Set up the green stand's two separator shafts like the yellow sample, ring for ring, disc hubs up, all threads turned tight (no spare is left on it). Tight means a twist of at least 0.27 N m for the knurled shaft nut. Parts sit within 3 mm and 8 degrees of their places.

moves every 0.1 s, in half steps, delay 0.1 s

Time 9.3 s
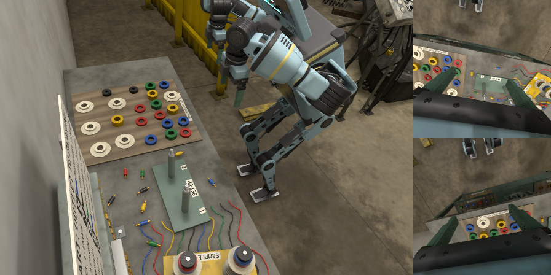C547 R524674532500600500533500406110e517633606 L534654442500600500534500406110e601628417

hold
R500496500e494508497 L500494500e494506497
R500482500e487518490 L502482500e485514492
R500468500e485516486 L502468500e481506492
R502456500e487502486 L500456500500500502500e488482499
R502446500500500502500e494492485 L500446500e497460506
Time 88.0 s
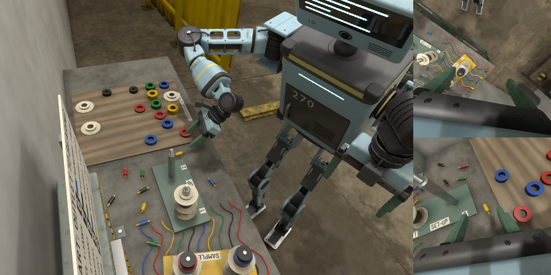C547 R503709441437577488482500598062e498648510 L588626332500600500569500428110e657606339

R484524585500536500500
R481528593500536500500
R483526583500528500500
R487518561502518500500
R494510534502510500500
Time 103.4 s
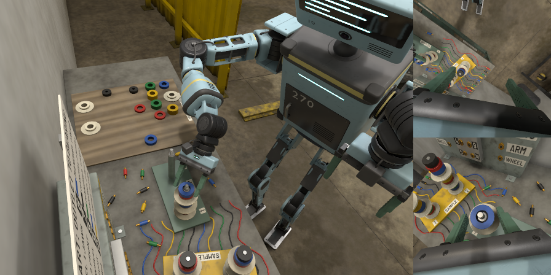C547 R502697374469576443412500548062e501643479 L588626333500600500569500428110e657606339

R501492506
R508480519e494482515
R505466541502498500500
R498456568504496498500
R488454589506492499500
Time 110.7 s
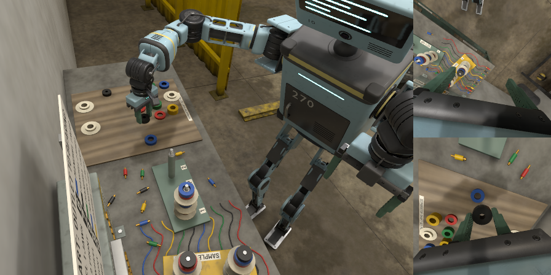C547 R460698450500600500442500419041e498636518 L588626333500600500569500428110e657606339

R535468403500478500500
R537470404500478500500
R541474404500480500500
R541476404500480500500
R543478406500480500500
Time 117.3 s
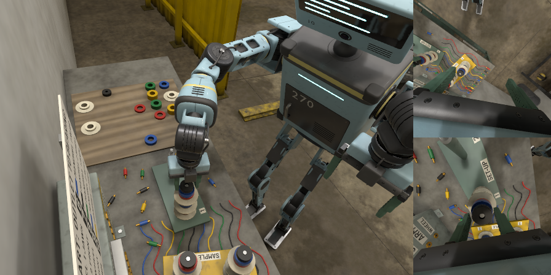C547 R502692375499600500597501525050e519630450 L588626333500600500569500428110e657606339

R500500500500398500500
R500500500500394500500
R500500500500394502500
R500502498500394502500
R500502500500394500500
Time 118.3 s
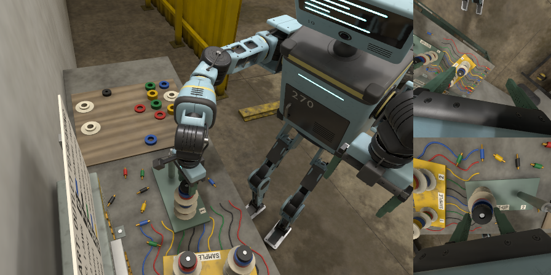C547 R502692375500600500437500578050e518633450 L588626333500600500569500428110e657606339

R500500500500394500500
R500502500500394500500
R500502500498394502500
R500500500498394502500
R500498500500394500500
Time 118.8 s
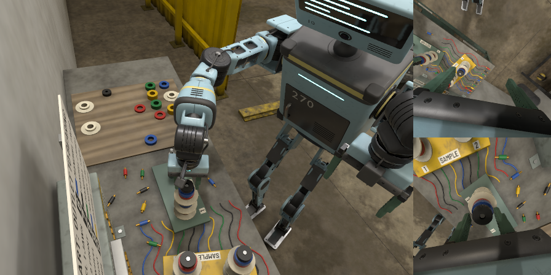C547 R502692375500600500401500488050e518634450 L588626332500600500569500428110e657606339

R500500500500394500500
R500500500500394500500
R500500500500392502500
R500500500500392502500
R500500502500394500500
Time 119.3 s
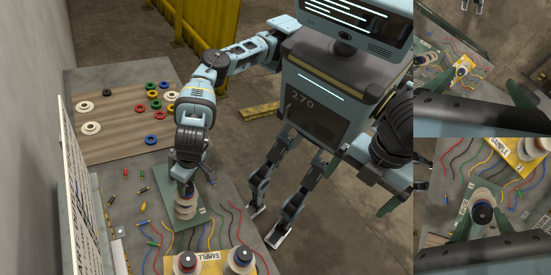C547 R502692375500600500458500409050e518635450 L588626332500600500569500428110e657606339

R498500500500394500500
R498502500500394500500
R500502500500394500500
R500500500500394500500
R500498500500394502500
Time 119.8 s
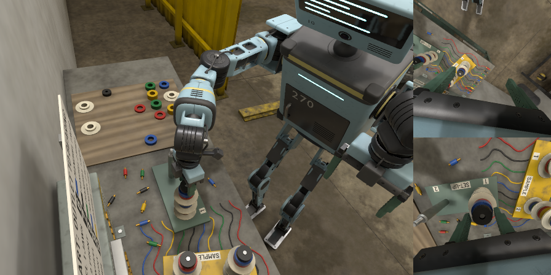C547 R502692375500600500555500416050e518636450 L588626332500600500569500428110e657606339

R502500500498400502500e498494502
R500500500500438500500
R498498500500480500500
hold
R500500500500500500460
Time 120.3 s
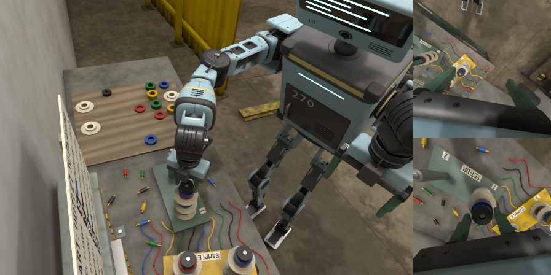C547 R502692375500600500592500460050e518635450 L588626332500600500569500428110e657606339

R500500500500500500460
R500500500500500500460
R500500500500500500490
R500500500500508500490
R500500500500546500490
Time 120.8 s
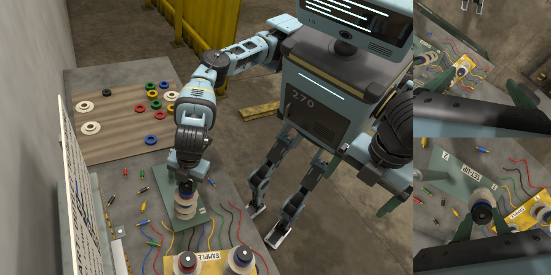C547 R502692375500600500592500460041e518635450 L588626332500600500569500428110e657606339

R500500500500586500500
R500500500500602500500
R500500500500606498500
R500500500500608498500
R500500500500608498500
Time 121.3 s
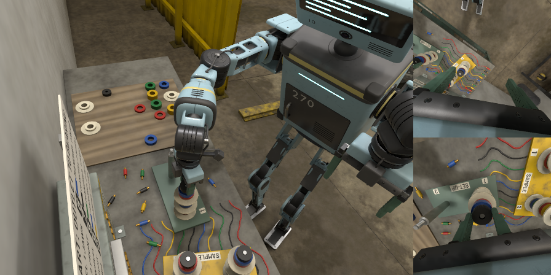C547 R502692375500600500531500405041e518635450 L588626332500600500569500428110e657606339

R500500500500606498500
R500500500500606498500
R500500500500606500500
R500498500502606500500
R500498500500606498500
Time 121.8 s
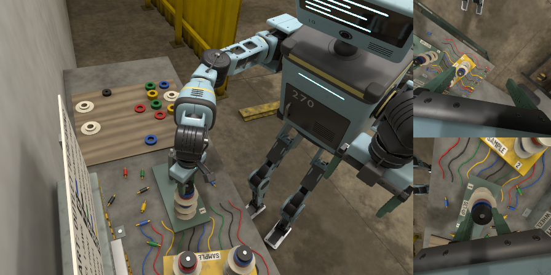C547 R502692375500600500436500423041e518635450 L588626332500600500569500428110e657606339

R500498500500608498500e500490500
R500498502500608498500
R500498500500606498500
R502498500502606498500
R502498500500608498500
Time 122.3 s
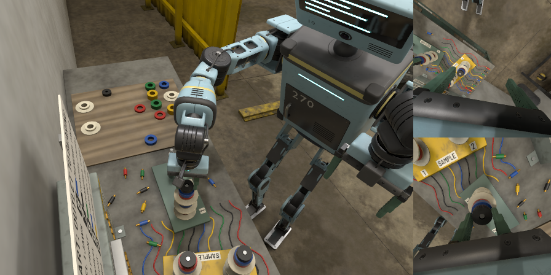C547 R502692375499600500401499514041e518633450 L588626332500600500569500428110e657606339

R502498500500608498500
R502498500500606498500
R502498500498606498500
R502498500498606498500
R502498500498606498500
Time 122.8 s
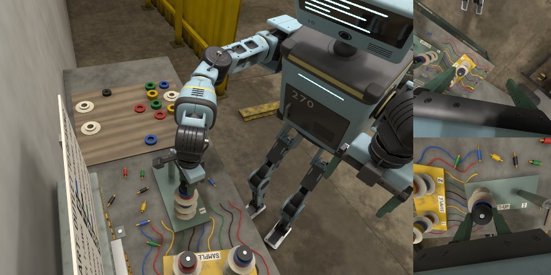C547 R502692375499600500460499592041e519632450 L588626332500600500569500428110e657606339

R502498500498606498500
R502498500498606498500
R502496500498608498500
R502496500498608498500e500488500
R502496500498606500500
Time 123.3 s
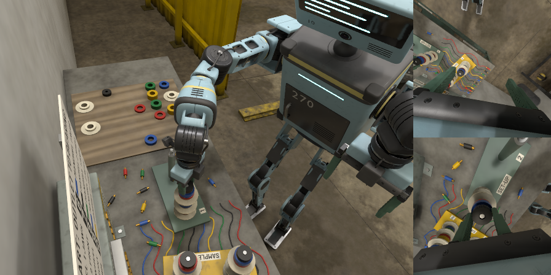C547 R502692375500600500557500582041e519632450 L588626332500600500569500428110e657606339

R502496500500606500500
R502496498500600500500
R500496498500562500500
hold
hold
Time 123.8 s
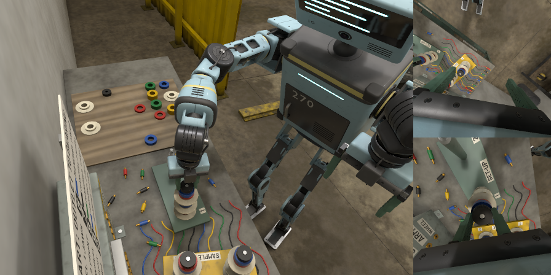C547 R502693375500600500598500518041e519630450 L588626333500600500569500428110e657606339

hold
R500496500500500500510
R500498500500500500509
hold
R500502500
R500502500500476500500
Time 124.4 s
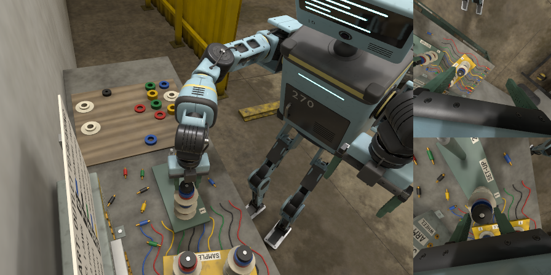C547 R502692375499600500598500518050e519630450 L588626332500600500569500428110e657606339

R500500500500432500500
R500500502500402500500
R500500500500394500500
R500500500500394502500
R500502500498394502500
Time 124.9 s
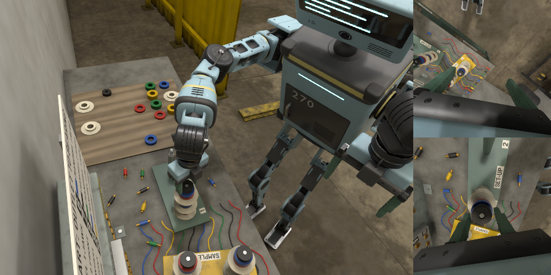C547 R502692375500600500568500574050e519631450 L588626333500600500569500428110e657606339

R500500500500394500500
R500500500500394500500
R500500500500394500500
R500500500500394502500
R500500500500394502500
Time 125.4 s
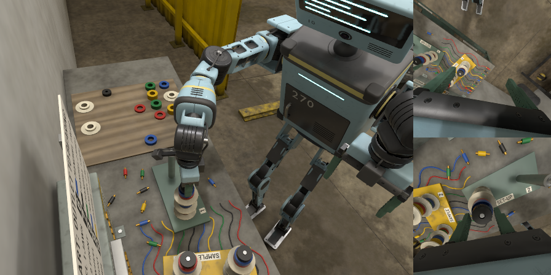C547 R502692375500600500474500596050e518633450 L588626332500600500569500428110e657606339

R500500500500394500500
R500500500500394500500
R500500500500392500500
R500500500498392500500
R500500500498394500500
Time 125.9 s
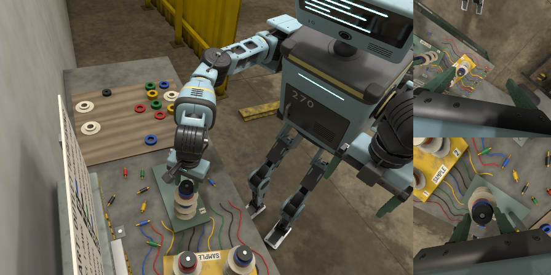C547 R502692375500600500404500528050e519634450 L588626332500600500569500428110e657606339

R500500500500394502500
R500500500500394502500
R500500500500394500500e502496498
R500500500500394500500
R500500500500394500500
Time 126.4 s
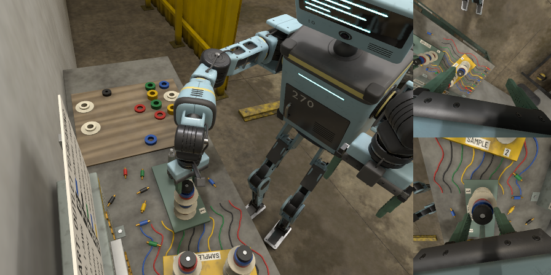C547 R502692375500600500425500433050e518634450 L588626332500600500569500428110e657606339

R500502500500394500500
R500500500500392500500
R500500500500392500500
R500500500500394502500
R500500500498394502500
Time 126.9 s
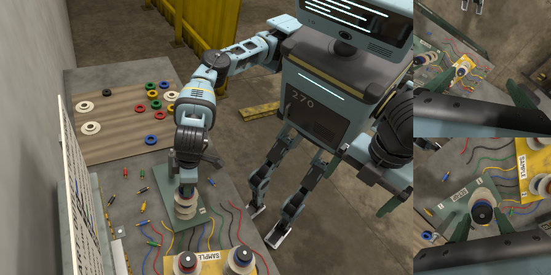C547 R502692375500600501518501402050e519635450 L588626333500600500569500428110e657606339

R500500500500394500500
R500500500500394500500
R500500500500418500500
R500500500500462500500
R500498500500490500500
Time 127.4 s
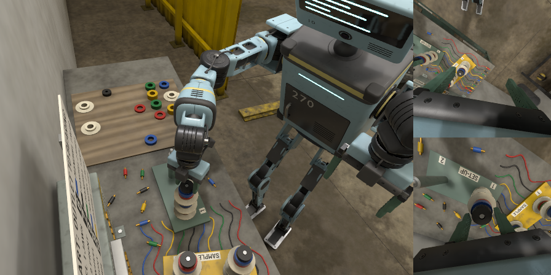C547 R502692375500600500590500456050e518636450 L588626332500600500569500428110e657606339

hold
R500500500500500500460
R500502500500502500460
R500502500500502500460
R500502500500500500490
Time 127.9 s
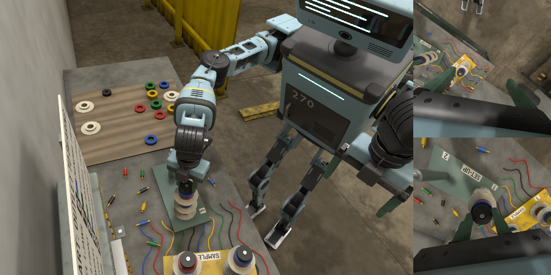C547 R502692375500600500592500460042e518636450 L588626333500600500569500428110e657606339

R500502500500524500490
R500502500500568500490
R500502500500596500500
R500502500500606500500
R500502500500608498500
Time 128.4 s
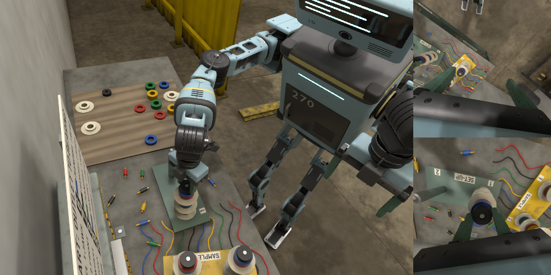C547 R502692375500600500566500425041e518636450 L588626333500600500569500428110e657606339

R500502500500606498500
R500500500500606498500e500492500
R500500500500606500500
R500500500500606500500
R500500500500606498500
